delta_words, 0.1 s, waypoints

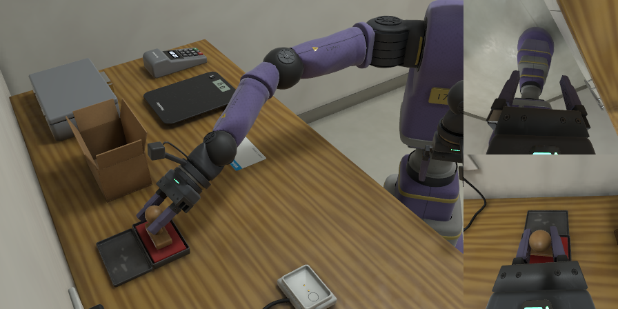R -181 620 581, -72 44 -54, -60 0 80, 30. L 370 640 682, 0 100 0, -96 0 28, 68. Camera 687, -4 63 77, 100 6 0

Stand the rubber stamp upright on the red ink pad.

R right 0 cw 1 open 22 L up 1 tipaway 0
